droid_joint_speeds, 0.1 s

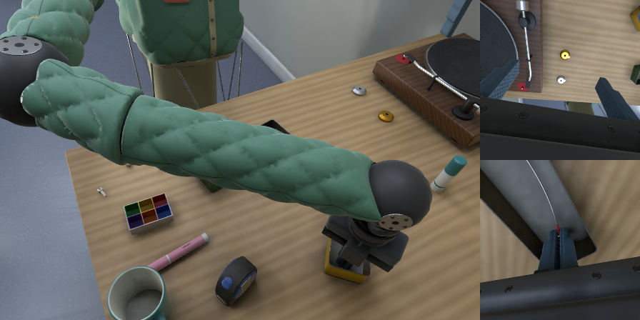R joints 97 13 -100 74 -82 83 -66, 895 85 21, 0 0 -100, 81 59 0, 4. L joints 139 66 -119 112 112 -98 42, 645 422 278, 0 0 -100, 0 -100 0, 110. Torso joints 465. Camera 1044 -185 576, -59 23 -78, 33 94 3

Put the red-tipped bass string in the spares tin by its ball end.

[0.00, 0.00, 0.00, 0.00, 0.00, 0.00, 0.00, 1.00, 0.00, 0.00, 0.00, 0.00, 0.00, 0.00, 0.00, 0.00, 0.000]
